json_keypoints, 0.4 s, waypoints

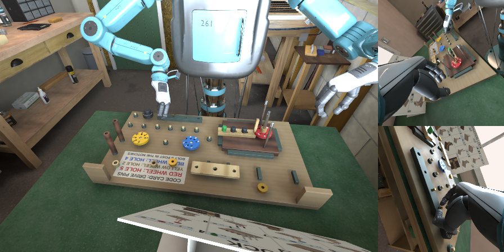R 354 -205 830, 20 -25 -95, 91 42 8, 6, tips 18 32 106, 18 63 108, 6 44 74. L 460 322 981, 0 0 -100, -20 98 0, 26, tips 15 -26 124, 24 -68 126, 6 -68 125. Base. Camera 925 5 1306, -74 -12 -66, -14 99 -3
{"right": {"points": [329.5, -175.6, 943.5, 341.8, -210.7, 828.7, 365.4, -199.8, 830.8], "thumb": [17.8, 32.0, 105.7], "index": [18.2, 62.6, 107.9], "middle": [6.0, 43.6, 74.3]}, "left": {"points": [459.2, 321.8, 1101.1, 455.0, 345.0, 981.2, 464.4, 299.6, 981.1], "thumb": [15.0, -26.5, 123.9], "index": [23.6, -68.0, 125.7], "middle": [6.2, -67.7, 125.3]}, "base": [0.0, 0.0, 0.000]}

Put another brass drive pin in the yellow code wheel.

{"right": {"points": [329.5, -175.5, 942.5, 344.4, -209.4, 827.9, 362.6, -201.1, 829.6], "thumb": [17.8, 36.0, 106.7], "index": [18.2, 56.4, 108.1], "middle": [5.9, 44.0, 74.0]}, "left": {"points": [459.1, 321.9, 1101.2, 454.9, 345.3, 981.2, 464.4, 299.3, 981.1], "thumb": [14.6, -26.1, 123.9], "index": [23.6, -67.9, 125.7], "middle": [6.2, -67.5, 125.4]}, "base": [-0.1, -0.2, 0.000]}
